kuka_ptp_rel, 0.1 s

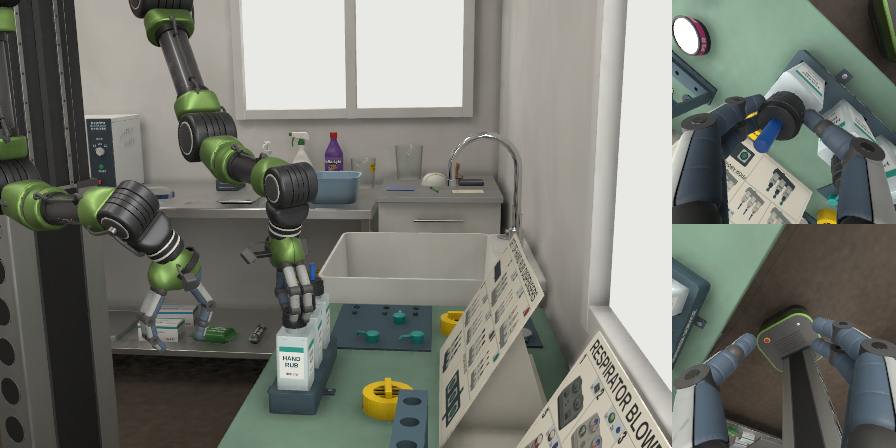R joints 5 -6 100 37 -80 108, 453 -188 163, 0 -1 -100, -42 -91 1, 56, tips 0 -37 145, 12 36 146, -12 36 147. L joints -26 29 57 -4 -108 -10, 576 -23 171, 24 -18 -96, -78 56 -29, 36, tips 0 27 145, 12 -26 146, -12 -27 146. Torso joints 836. Base. Camera 1266 -1051 592, -49 85 -20, 87 50 -2

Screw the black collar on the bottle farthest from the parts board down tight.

R: GRIP(56.3)
L: PTP_REL {A1 0.10, A2 -0.02, A3 0.01, A4 -3.46, A5 2.81, A6 -11.39}
L: GRIP(21.3)
